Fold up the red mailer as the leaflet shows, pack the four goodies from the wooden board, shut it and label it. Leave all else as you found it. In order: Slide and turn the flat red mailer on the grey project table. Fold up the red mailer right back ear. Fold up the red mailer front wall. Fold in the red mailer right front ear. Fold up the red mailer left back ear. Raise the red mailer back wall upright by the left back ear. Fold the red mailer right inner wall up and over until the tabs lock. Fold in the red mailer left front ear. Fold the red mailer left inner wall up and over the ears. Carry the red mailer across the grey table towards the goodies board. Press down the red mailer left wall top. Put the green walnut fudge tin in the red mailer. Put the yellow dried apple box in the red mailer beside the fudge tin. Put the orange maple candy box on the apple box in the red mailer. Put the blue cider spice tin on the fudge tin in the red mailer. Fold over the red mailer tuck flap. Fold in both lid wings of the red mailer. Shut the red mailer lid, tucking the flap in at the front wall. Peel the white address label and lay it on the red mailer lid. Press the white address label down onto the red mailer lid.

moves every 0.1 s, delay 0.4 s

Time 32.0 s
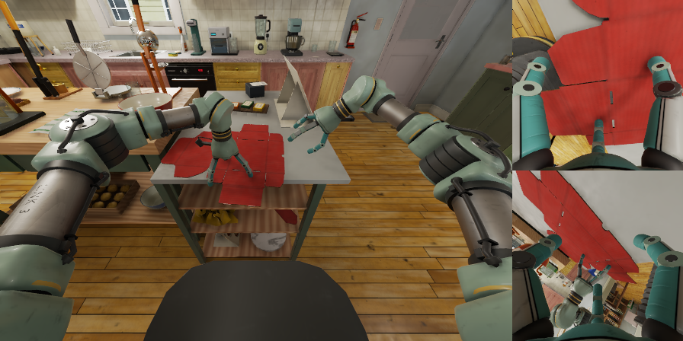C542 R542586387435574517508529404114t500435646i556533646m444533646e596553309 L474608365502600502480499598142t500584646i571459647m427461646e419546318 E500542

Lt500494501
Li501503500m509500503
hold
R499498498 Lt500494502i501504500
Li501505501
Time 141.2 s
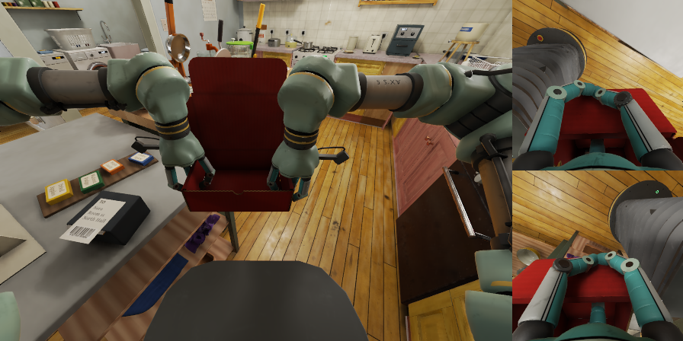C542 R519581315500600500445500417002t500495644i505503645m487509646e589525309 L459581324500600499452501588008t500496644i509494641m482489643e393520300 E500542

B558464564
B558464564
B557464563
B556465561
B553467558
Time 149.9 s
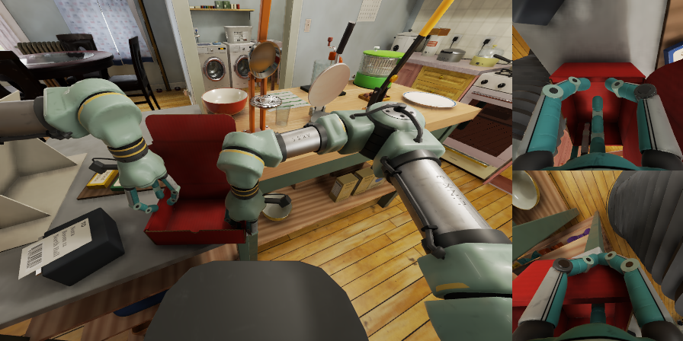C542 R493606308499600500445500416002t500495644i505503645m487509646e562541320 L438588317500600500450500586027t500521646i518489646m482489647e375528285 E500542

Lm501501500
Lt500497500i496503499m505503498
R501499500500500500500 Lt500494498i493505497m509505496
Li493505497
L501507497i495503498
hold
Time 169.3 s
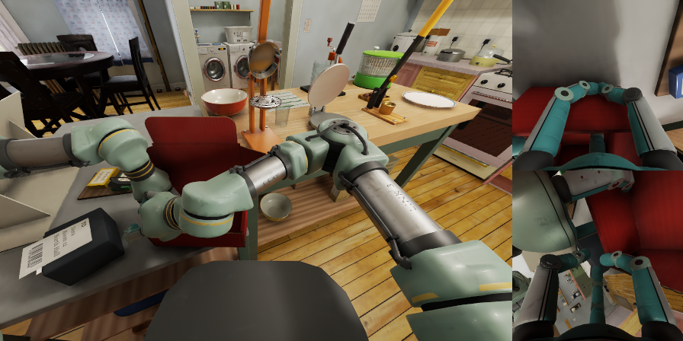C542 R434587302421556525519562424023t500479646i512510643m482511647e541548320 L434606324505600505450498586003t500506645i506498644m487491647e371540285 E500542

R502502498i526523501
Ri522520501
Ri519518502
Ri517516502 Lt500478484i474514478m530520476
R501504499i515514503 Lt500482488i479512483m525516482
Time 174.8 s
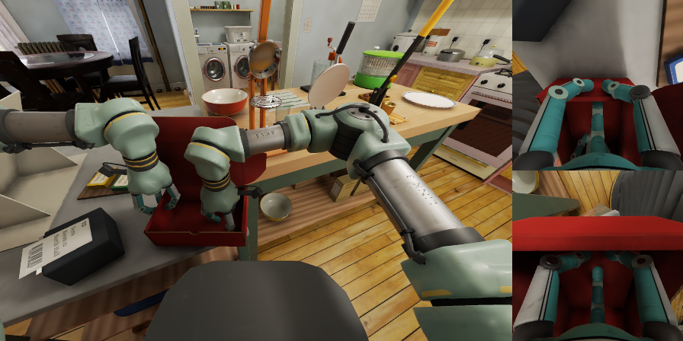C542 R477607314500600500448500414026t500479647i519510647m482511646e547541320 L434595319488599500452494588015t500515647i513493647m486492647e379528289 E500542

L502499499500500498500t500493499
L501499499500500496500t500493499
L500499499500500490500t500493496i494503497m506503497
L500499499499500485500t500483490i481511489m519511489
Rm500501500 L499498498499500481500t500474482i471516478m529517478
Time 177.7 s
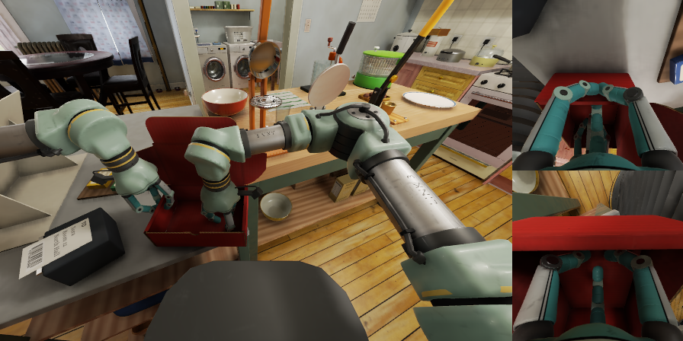C542 R477607314499600500448500414025t500479647i517510646m482511647e547542320 L434596319514599500451507587003t500507644i506499641m487491646e368537279 E500542

R502502500t500488501i511506501m489505501 L503494499t500550504i539472508m466482502
R502500499i509505502m491505502 Lt500545502i544470504m463479501
R502497499t500498501i501500501m500501501 L501497499t500524499i525485500m478487500
R501493499t500510498i489493497m512494497 Lt500508498i510495498m492495499
R501485499t500521493i476486489m524487489 L501497499t500501499i501501499
R501477498t500526489i470483482m530483482 L501496499t500499500i499502500
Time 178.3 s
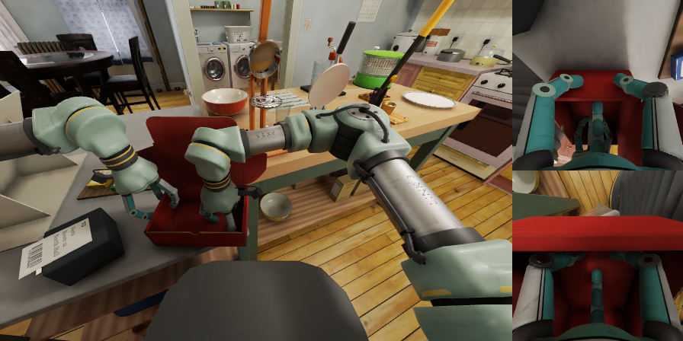C542 R477607314500600500448500414045t500468646i526515646m474514646e547542320 L435595318516599499453508588082t500552648i541474648m460477648e368537278 E500542

R501468495t500494503i509505504m491506504 L501493499t500498500i499502500
R501463493 L501489499t500498500i499501500
R501458492 L501483498t500498500i499501500
R502457492500501501500 L501477496
R506457493500501503500 L500470490i499501500
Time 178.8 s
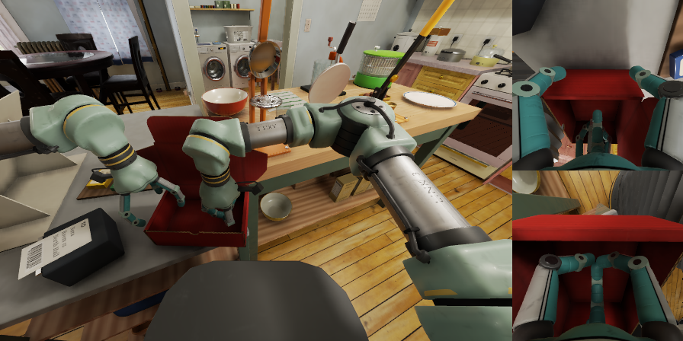C542 R478600313500600500448500414003t500487640i507503638m493502638e548537319 L435594318516599499453508588099t500559646i550470647m452472647e368537278 E500542

R513461495500503507500 L497468482500499501500t500499500i499501500
R522470498499504513500 L488472471500499502500
R530479501499506517500 L477481466500499502500
R533486503499507520500 L462490472500499503500
R534488504499508520500 L450495486500499504500
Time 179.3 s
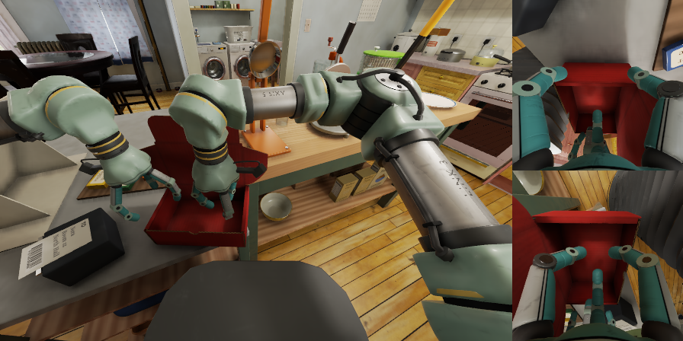C542 R479582310496600500447498415039t500472647i524514646m476514647e552526316 L434584315516599500452508588097t500557646i549471646m452472647e368533276 E500542

R534489504499508520500 L443498503500498504500
R534489504499508520500 L443499518500498504500
R534489504499507520500 L447499530501498505500
R534489504499507521500 L454499540503498507500e503494506
R534489504499507521500 L463499548506498508500e507490515
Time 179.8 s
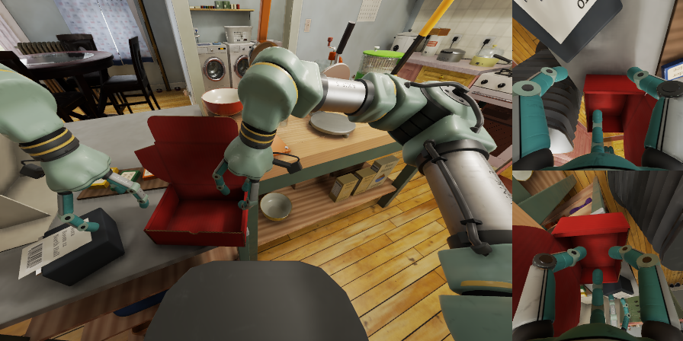C542 R492575312468595501441481421039t500472647i524514647m476514647e579535315 L417579307511599500450505587096t500556646i549472646m452472647e360536260 E500542

R534489503499508521500 L472499555509498509500e511487523
R534489503499508520500 L481499559510498509500
R532490503499507520500 L487500561511498509500
R529491503499506518500 L493500560510499508500
R523493503499505514500 L497500554510499507500
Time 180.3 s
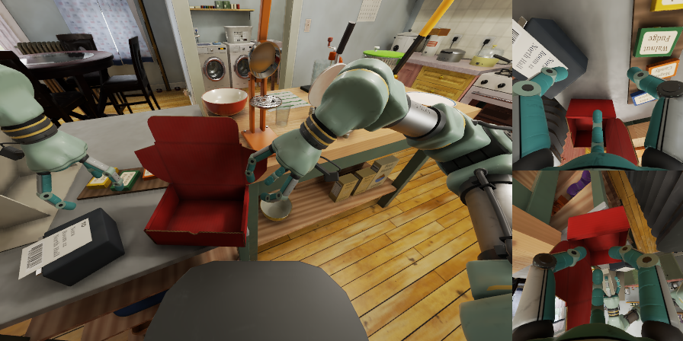C542 R505570314440580506442461428039t500472647i524514647m476514647e605550304 L397579325503600506447496585096t500556646i549472646m452472647e360535262 E500542

R514495501500503508500 L500500543508499505500
L500500529506499504500
L500499515
hold
L501499501
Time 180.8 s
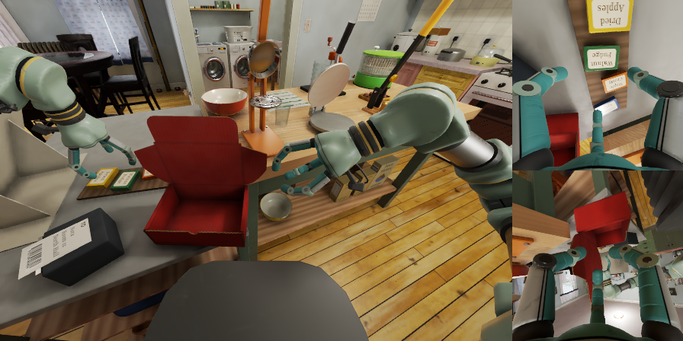C542 R516566316423563511447447434039t500472647i524514647m476514647e621561290 L393579350492598520447479582096t500556646i549472646m452472647e367531275 E500542

hold
L501499499
hold
hold
L500498498
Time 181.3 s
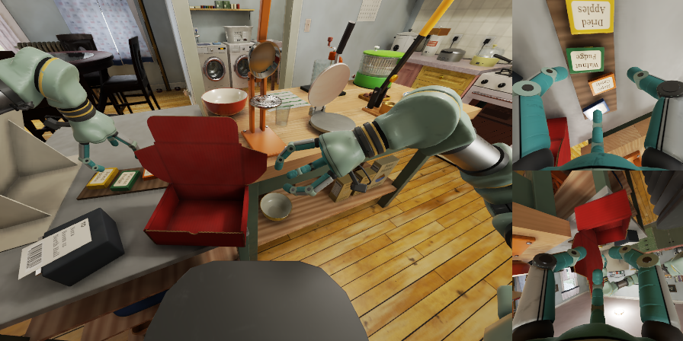C542 R517566316423562512447447434039t500472647i524514647m476514647e621562289 L393579354490597522447476581096t500556646i549472646m452472647e369531278 E500542

hold
L500498498
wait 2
L499503499498500494500t500507500i506497500m493497500
L498509499495501487500t500510500i508495500m491495500
L497514498493502482500
L498516498492502480500i504498500
L498516498492502479500
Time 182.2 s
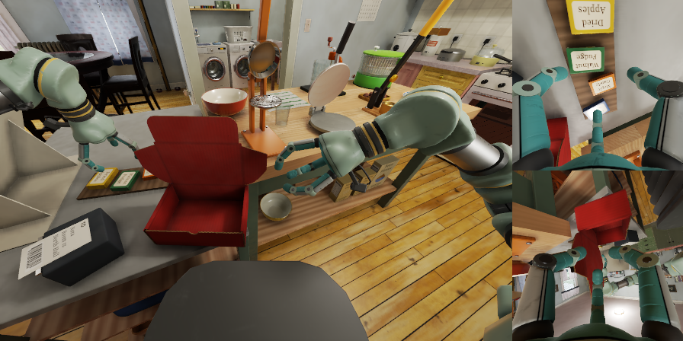C542 R517566316423562512447447434039t500472647i524514647m476514647e621562289 L393580354492597522447477581099t500558646i550471647m450471647e368532277 E500542

L498517499492502479500
L498519499492502480500
L498522499493501482500
L499526499495501487500
L500528499
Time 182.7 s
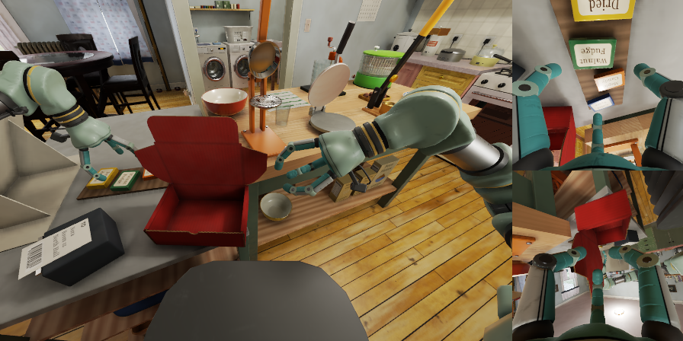C542 R517566316423562512447447434039t500472647i524514647m476514647e621562289 L392587353522597509446504584116t500566646i557467647m443467647e368538278 E500542

L501525498
L501519498
L501511498
hold
hold
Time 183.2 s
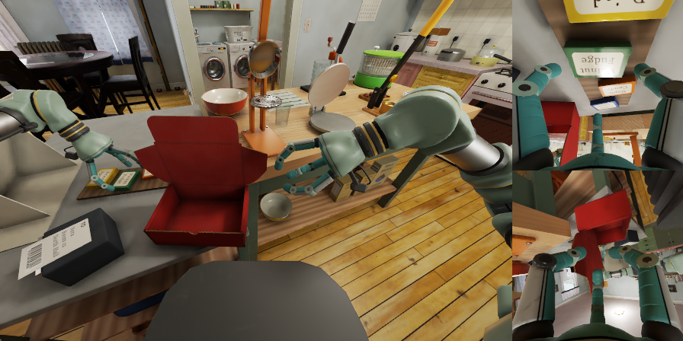C542 R517566316423562512447447434039t500472647i524514647m476514647e621562289 L392599353539592502450520584116t500566646i557467647m443467647e368545281 E500542

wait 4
Lt500501501
hold
L501499500
hold
hold
L502499499t500497500i497502500m503502500
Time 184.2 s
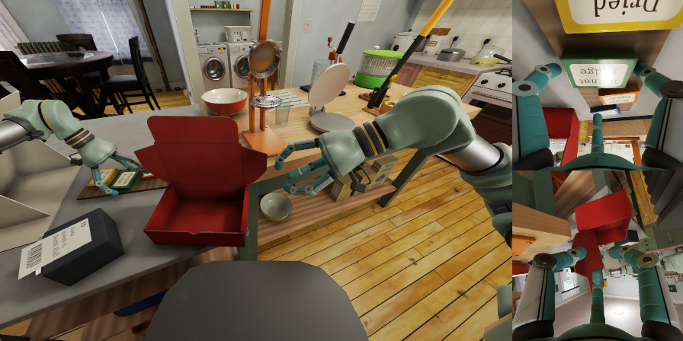C542 R517566316423562512447447434039t500472647i524514647m476514647e621562289 L392602353538592502449519584116t500566647i557467647m443467647e368546281 E500542

L502498499t500489500i490506500m510506500
Li490506500m510506500
Lt500491499i490506500m510506500
Lt500507499i500499500m504502500
L501496498t500506500i499501500m501500500
L501490498501500500500t500499500i494504500m505503500
L501482499502500501500t500489500i485509499m513507499
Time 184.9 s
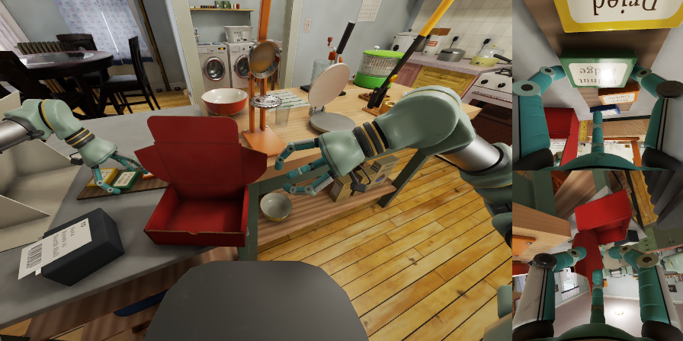C542 R517566316423562512447447434039t500472647i524514647m476514647e621562289 L392602353538592502449519584097t500557647i549471647m452472647e368546281 E500542

L501470499507500503500t500485500i482511498m516510498
L501459497511500505500m512507498
L502451489514500506500t500486499i486512497m510506498
L503451480513501506500t500489499i491512498m502501499
L505465463506501503500t500492500i495511499m497498501
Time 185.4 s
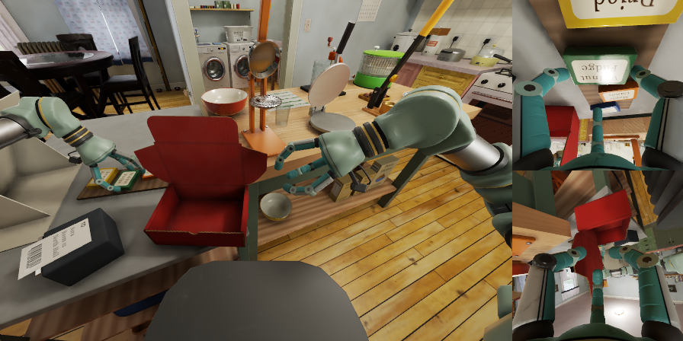C542 R517566315423562512447447434039t500472647i524514647m476514647e621562289 L392598353538592503449518584084t500557647i542474647m462478646e368544280 E500542

L508482449498501500500t500495500i497511500m494496502
L512494440492502497500t500496500i497509500m494496502e486504465
L516498438490502496500t500497500i497507499m495497501
L523499439490502495500i496506499m496498500
L530499442490502495500t500497500i496505499m497498500
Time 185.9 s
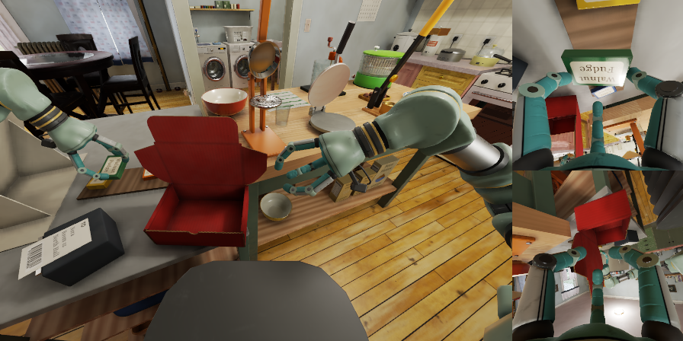C542 R517566316423562512447447434039t500472647i524514647m476514647e621562289 L393581345532593518449501586076t500555647i541472647m470483645e360541265 E500542

L540499450492502496500t500498500i497505499m497499500
L549499458495503498500
L556499467497503499500t500496500i495505500m500501500
L560498474t500494500i493505500m503501500
L562498484499502499500t500493500i491506499m504502499e508486525
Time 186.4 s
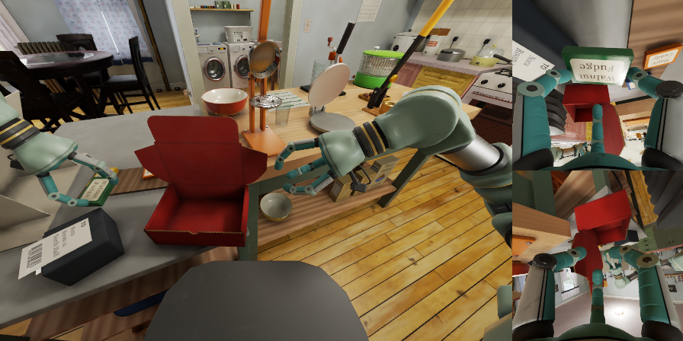C542 R517566316423562512447447434039t500472647i524514647m476514647e621562290 L402580319538593504452515586083t500555647i543473647m464479646e356545252 E500542

L562499494499502499500
L562500505t500495500i494507499m501500500
L561500512t500496500i496507500m498499501
L559500516500502499500t500497500i497506500
L555500515m497499500
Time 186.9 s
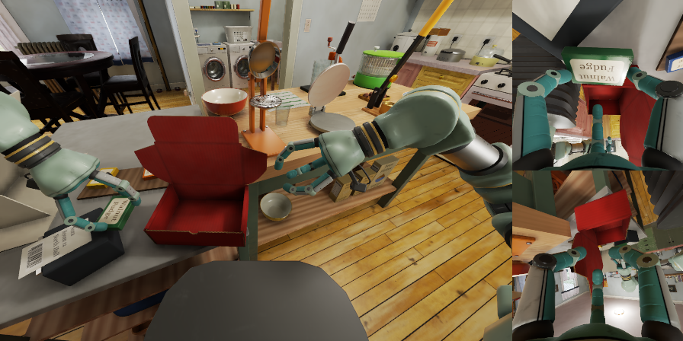C542 R517566316423562512447447434039t500472647i524514647m476514647e621562290 L427580306538592500455519587081t500555647i542473647m465480646e358542259 E500542

L545500513t500498500i497505499m498499500
L533499509500501500500m498499500
L519499505t500497500i496505499e514492517
Lt500495500i494506500m502501500e507496508
Lt500494500i493506499m503502499
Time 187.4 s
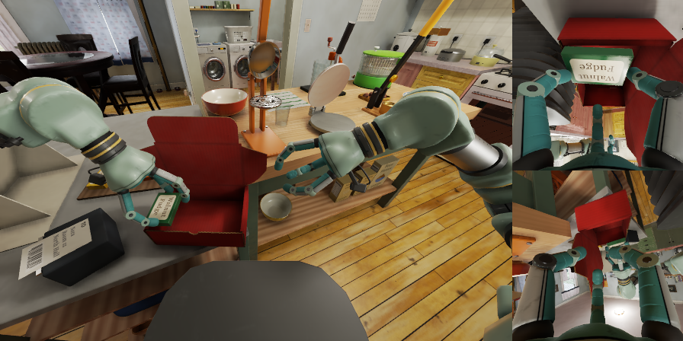C542 R516566316423562512447447434039t500472647i524514647m476514647e621562289 L453581311539592498457520588083t500555647i543473647m464479646e370535281 E500542

hold
Lt500495500
Lt500496500i496506500m499499501
Lt500497500
Li497506500m498498501
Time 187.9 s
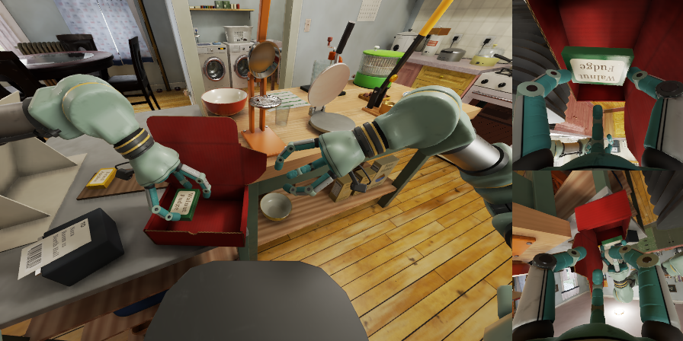C542 R517566316423562512447447434039t500472647i524514647m476514647e621562289 L459581313539592498458520588082t500555647i543473647m465480646e373534285 E500542

L499499499i497505499m498499500
hold
Li495505499m500500499
L500498499t500495500i493506499m502501499
Lt500494500m503502500
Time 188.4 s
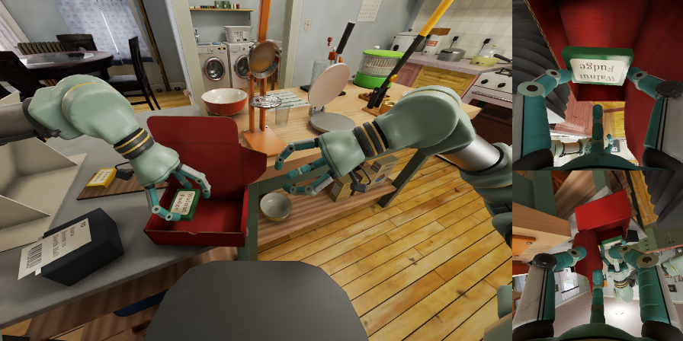C542 R517566316423562512447447434039t500472647i524514647m476514647e621562289 L459581313539592498458520589083t500556647i543474647m464479647e373534285 E500542

Li493507499
L500503500t500495500
L500510503t500496500i495506500m499499500
L500520506t500497500i496506500m498499500
L500528506i496505500
